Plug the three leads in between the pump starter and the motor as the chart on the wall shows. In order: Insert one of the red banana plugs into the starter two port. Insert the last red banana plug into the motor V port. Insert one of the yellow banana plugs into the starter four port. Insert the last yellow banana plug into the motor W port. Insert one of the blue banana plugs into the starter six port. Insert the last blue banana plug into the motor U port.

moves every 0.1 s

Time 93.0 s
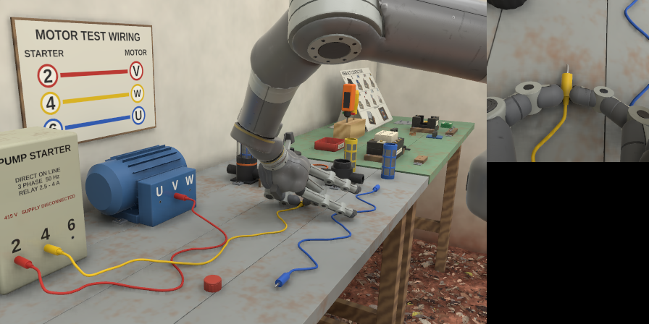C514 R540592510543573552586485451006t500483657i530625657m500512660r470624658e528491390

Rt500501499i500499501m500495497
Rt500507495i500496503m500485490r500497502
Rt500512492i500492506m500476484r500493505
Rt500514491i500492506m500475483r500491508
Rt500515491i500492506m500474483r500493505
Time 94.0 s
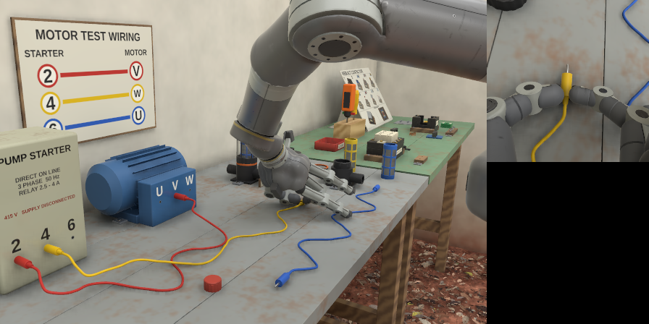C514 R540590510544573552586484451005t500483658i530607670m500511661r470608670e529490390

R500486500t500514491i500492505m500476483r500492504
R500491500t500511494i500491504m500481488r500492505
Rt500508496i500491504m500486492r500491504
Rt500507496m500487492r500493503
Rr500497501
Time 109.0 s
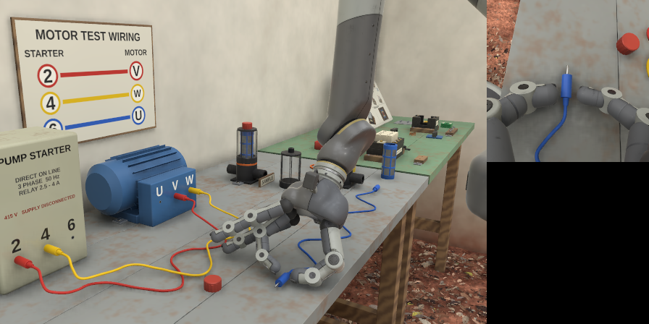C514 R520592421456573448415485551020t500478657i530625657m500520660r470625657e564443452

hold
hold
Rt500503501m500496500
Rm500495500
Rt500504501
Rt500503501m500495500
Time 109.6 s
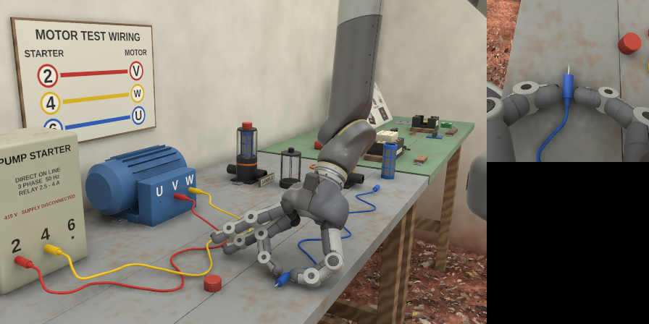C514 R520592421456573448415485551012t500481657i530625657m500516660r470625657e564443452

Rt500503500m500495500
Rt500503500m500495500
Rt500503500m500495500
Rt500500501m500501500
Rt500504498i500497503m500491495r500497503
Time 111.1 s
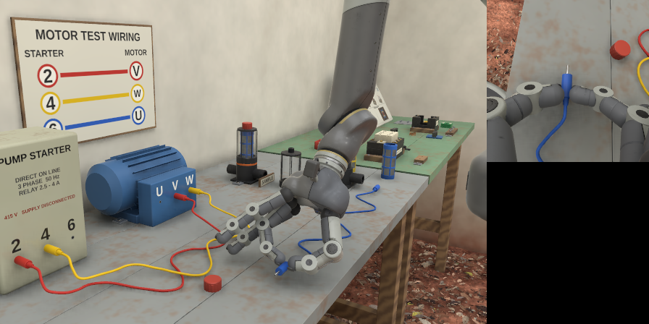C514 R520586421456573449415484551005t500484658i530604672m500512661r470604672e567439449

R500500500i500491504r500492504
Rt500507496r500495502
R500498500t500509495m500485491r500498501
R498488503t500511493m500482488r500498501
R495478506500502500500m500481488r500498501
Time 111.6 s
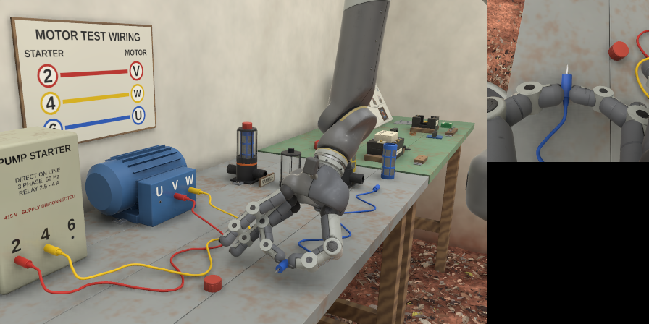C514 R519584421456573449415485551005t500483658i530595676m500512661r470597676e569437448

R492471508499508499500t500512493m500480487
R490470510498514499500
R488470512497517499500t500515491m500476484
R487470513496518499500t500517489m500473481
R485471512497518499500t500519487m500470477
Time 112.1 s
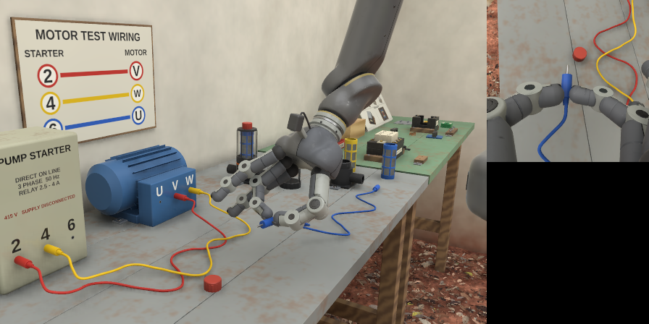C514 R514568428445572458431489572005t500484658i530595676m500512661r470595676e583425440

R482473511497519499500t500521486m500467474
R478477509497519499500t500524483m500464470
R474480508497518500500t500525482m500463468
R470484507497518500500
R468488507497519499500t500524482
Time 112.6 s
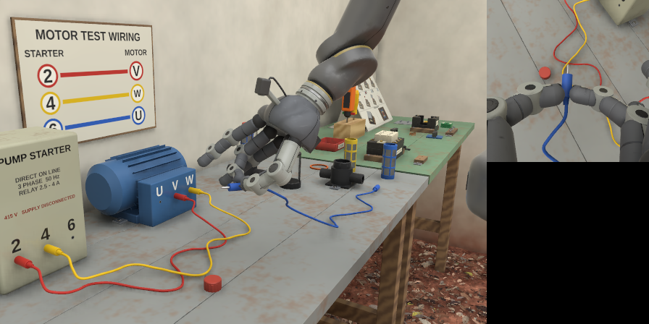C514 R500556434434571476461495592005t500484658i530595676m500512661r470595676e590420431

R467492504497518499500
R466495503498518499500
R465497502498519499500
R465499501497519499500
R466502500497518499500
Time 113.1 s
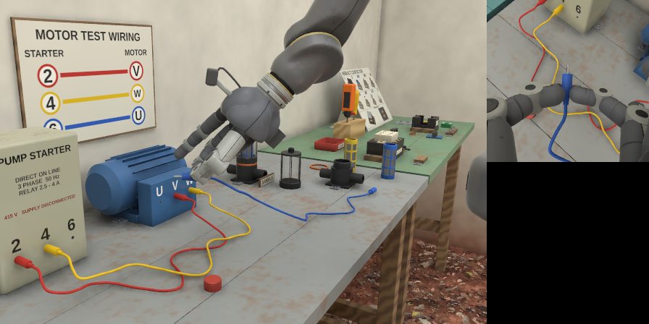C514 R481553436431572495495502600005t500484658i530595676m500512661r470595676e584422427

R467504499498518499500
R467506498498518500500
R467508496498518500500
R470511496499517499500e471517460
R472514494499517499500e472520457
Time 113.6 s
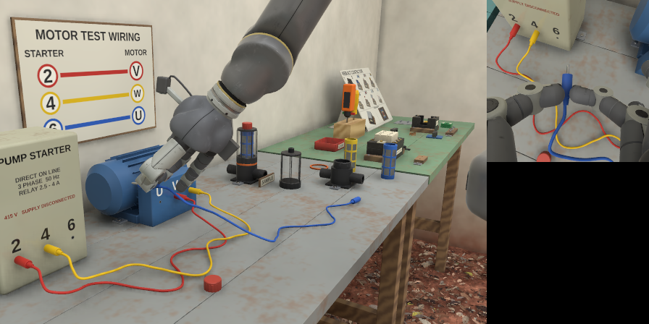C514 R464557435434574514528507596005t500484658i530595676m500512661r470595676e569428412

R475518492498517499500e472525450
R477521489498517499500e474530443
R479524487499514500500e476534444
R480528486501509500500e477536454
R481529488501505500500
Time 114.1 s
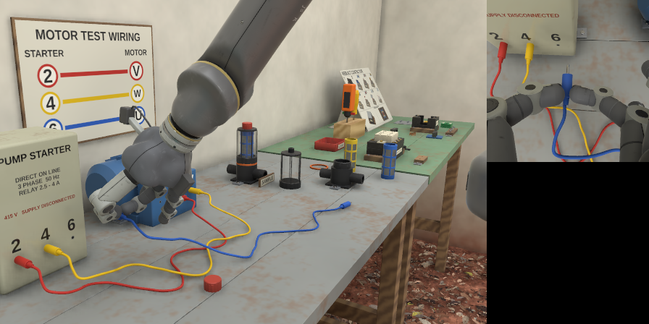C514 R451569429441576528553510584005t500484658i530595676m500512661r470595676e554444387

R483528492
R487522497
R491516501
R494510502t500523483i500499501m500464469r500499500
Rt500520486i500496502m500467474r500497501
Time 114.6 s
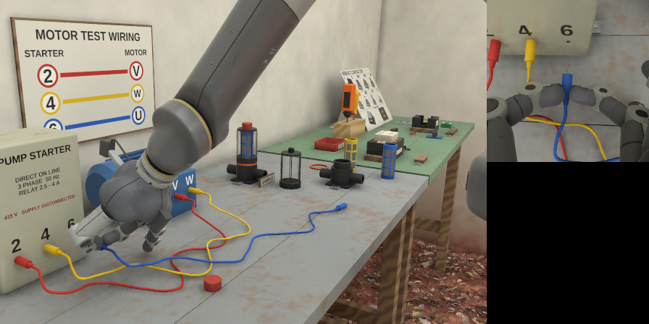C514 R444581428442576529555510583005t500484658i530595676m500512661r470595677e546455383

Rt500517488i500492503m500471479r500494502
Rt500514490i500492503m500476483r500493503
R500500501t500512492i500497501m500480486r500496501
R498500502i500502499r500501500
R495500503i500505498r500504498
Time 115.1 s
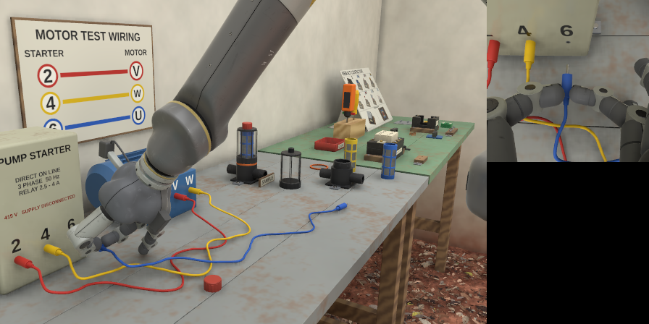C514 R444581428441576529554510583005t500484658i530588679m500512661r470588679e546455384

R493500505
R492500506500499501500i500504499r500503498
R492499505
R492499506
R493500504
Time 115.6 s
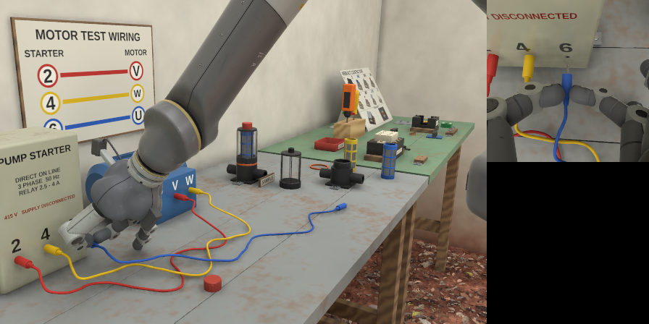C514 R440580431441575528554511584005t500484658i530594677m500512661r470593676e544457387

R494500503
R496499503
R497499503
R497500502
R497500502
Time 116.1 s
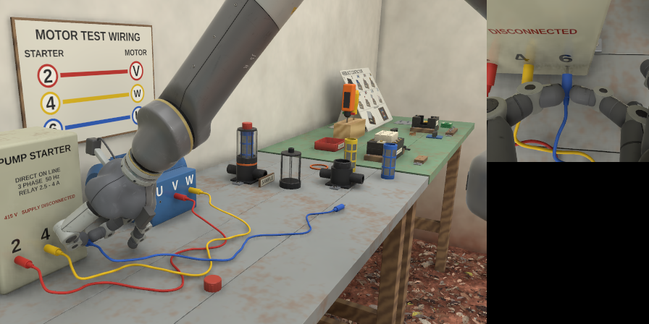C514 R437581432441575528553511584005t500484658i530594677m500512661r470593676e543458388

hold
R498500502t500514491i500501499m500476483r500502500
R497500502t500517489m500472480
R497500502t500519487m500469476r500501500
R497500502t500521485m500466472
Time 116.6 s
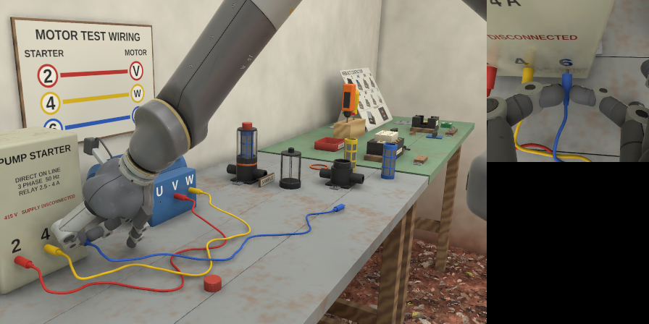C514 R436581433441575528553511584005t500484658i530594676m500512661r470595676e542458388

R497500503t500523483m500464469
R497500503t500524482m500462467
hold
hold
Rt500514491m500476484
R499500502t500501499m500497499
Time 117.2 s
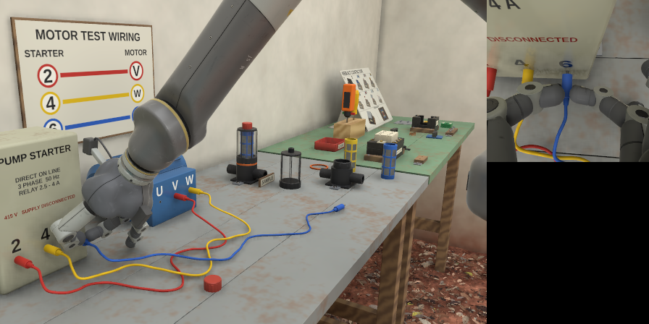C514 R436581433441575528553511584005t500484658i530595676m500512661r470595676e542459389

Rt500499500m500501500
R500500502t500497500m500503500
R501500501t500496500m500505500
R502501499501500500500t500493500i500507497m500508500r500507497
R506502495503498498500t500496499i500516492m500505499r500517491
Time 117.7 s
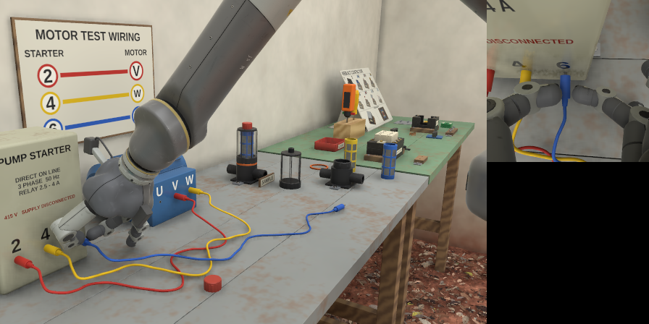C514 R436581434440575529553510584013t500480658i530596676m500516661r470596676e542459388

R509504492506497496500t500506500i500529481m500493499r500529481
R506506495508497496500t500507500m500494499
R501507498507497496500m500494499
R499505501504498498500t500505500m500494500
Rm500499500
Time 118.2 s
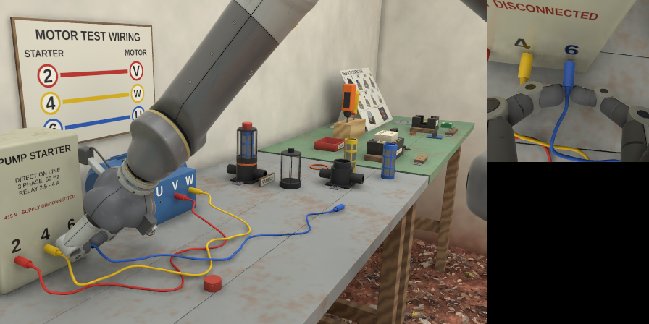C514 R438583432444576533549498587004t500485658i530624657m500512660r470624658e543463378

R500501501t500503498i500500501m500493497
R499501501t500513491i500496504m500478485r500495505
Rt500521485i500493506m500467474r500493506
R499500501t500523483i500493506m500464469r500493506
Rt500521486i500492506m500468474r500492506
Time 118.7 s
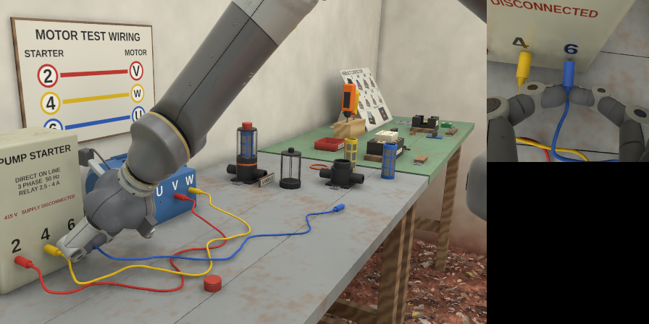C514 R438584432444576533549498587000t500487657i530619662m500509660r470619662e542464378

R499498501501500500500t500517489i500492506m500472480r500492506
Rt500514491i500492506m500476484r500492506
Rt500513493i500492505m500478486r500492505
Rt500516490i500492505m500473481r500492505
R497499502t500519487i500492505m500470477r500492505
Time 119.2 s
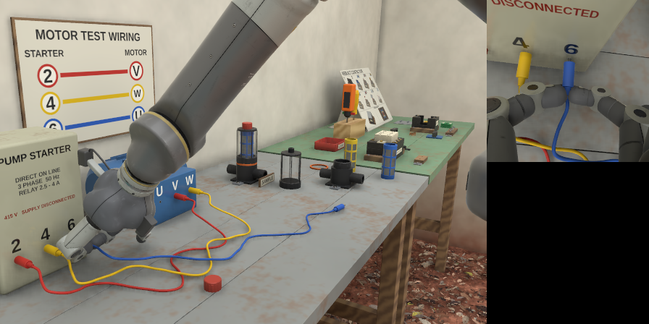C514 R438584432444576534549497587000t500487657i530607670m500509660r470607670e542464378

R495498504t500521486i500492505m500467474r500492504
R493497506t500523484i500493504m500464470
R491497507i500496502
R490497508m500465471r500496502
R490498508i500499500r500496502
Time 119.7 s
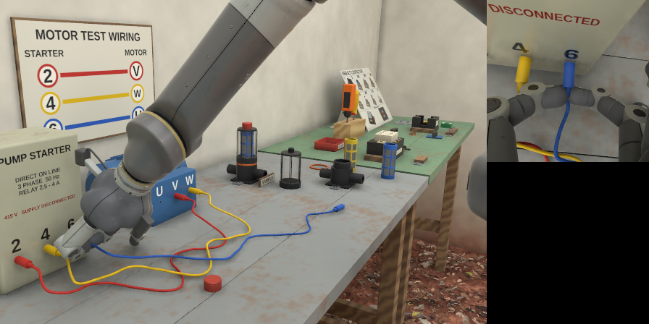C514 R437584432444576534549497587000t500488656i530599675m500509658r470598675e542465379

R488497510
R487496511i500498501m500465473
R486496512t500522486i500497501
R485496513
R484496514
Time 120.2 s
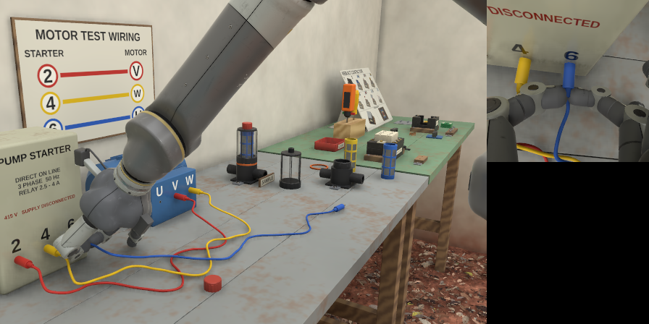C514 R437584433444576533548497587000t500488655i530595676m500509657r470595676e541465379

hold
hold
R485496513
R487496512
R489497510
R491497507
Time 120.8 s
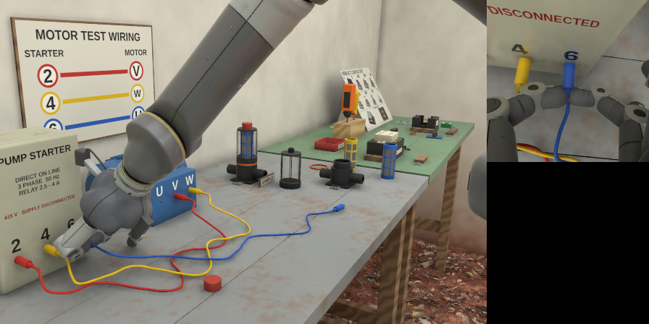C514 R437584433444576534549497587000t500488655i530595676m500509657r470595676e541465379

R493498506
R495498504
R497498503
R499499501
R501500499
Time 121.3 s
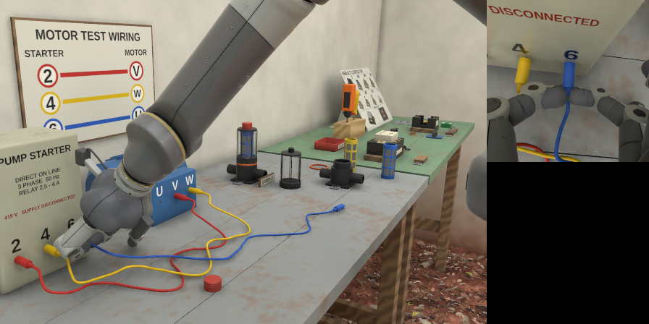C514 R437584432444575534549497587000t500488656i530595676m500509658r470595676e542465378

R503500497
R504500496
hold
hold
R503501497
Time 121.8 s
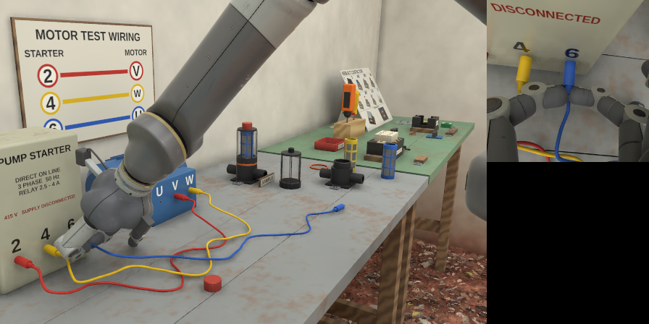C514 R437584432444575534549497587000t500488656i530595676m500509659r470595676e542465377

hold
Rt500519487i500503499m500468475r500502499
R502500499t500508494i500514493m500483488r500514492
R502500500t500494500i500524485m500503498r500522487
R503499500t500489502i500522486m500511501
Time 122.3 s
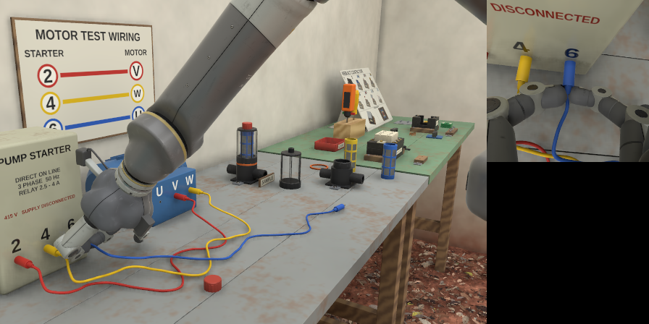C514 R437584432444575534549497587002t500486657i530611667m500511659r470611668e542465377

R504499500t500489502i500518487m500512501r500516489
R504499500t500490502m500511502r500511491
R504492499t500492501m500504501
R506480497t500494501i500502498
R512470499500501500500m500499500
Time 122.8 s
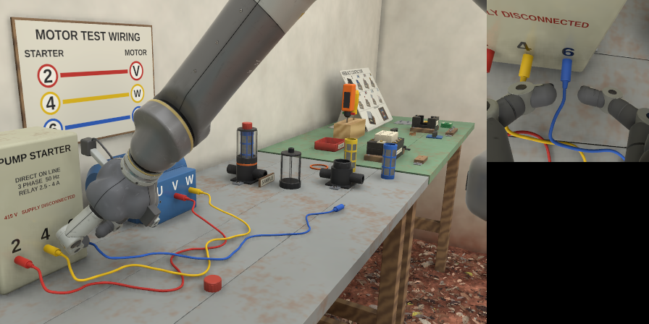C514 R440578431444575534549497587024t500474658i530623659m500521660r470624657e545461377

R520465505500503500500t500501500
R529470512500508499500t500503500i500503497
R536481519500514498500
R539490522501518498500
R539495524501520498500
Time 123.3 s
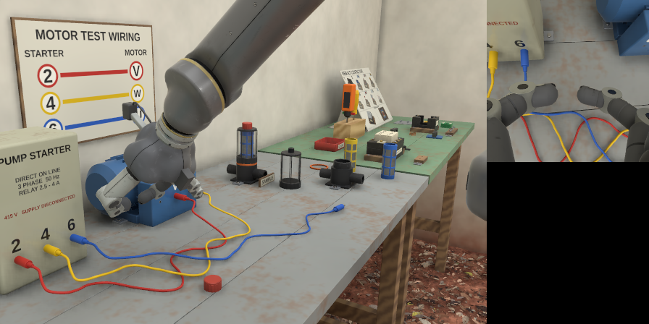C514 R458566440454577545567496574021t500477658i530622659m500521660r470625657e556454366

R540497525501520498500
R541498526502520498500
R541499526502520498500
R540500525501519498500
R540500526501519498500e500520485
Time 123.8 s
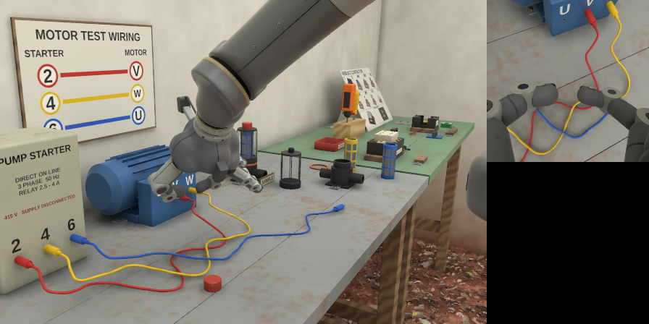C514 R481566453475577559589494546021t500477658i530622659m500521660r470625657e560464351

R540500526502520498500e498521488
R541500526502520497500e496521491
R540500525501519497500e494520494
R540500526501519498500
R540501526501519498500
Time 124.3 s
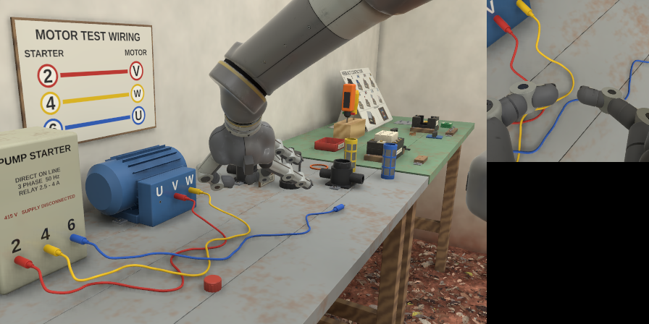C514 R504565467500577564599490511021t500477658i530622659m500521660r470625657e557474348

R540501526501519498500
R540500526501519498500
R540500526501519498500
R540502526501519498500
R539504526500519498500
